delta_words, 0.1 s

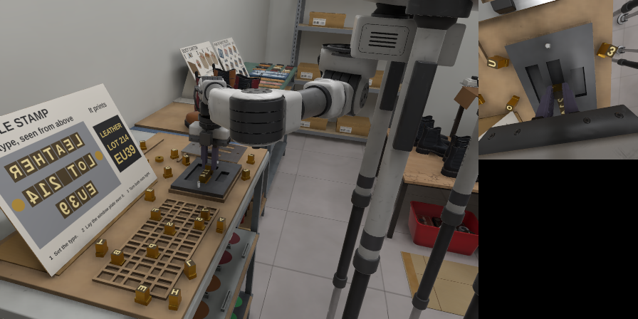R -61 440 914, 0 100 0, 97 0 -26, 17. Base. Camera 502, 3 42 91, 100 -6 0

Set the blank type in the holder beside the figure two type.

R down 2 near 1 close 17 B500500500
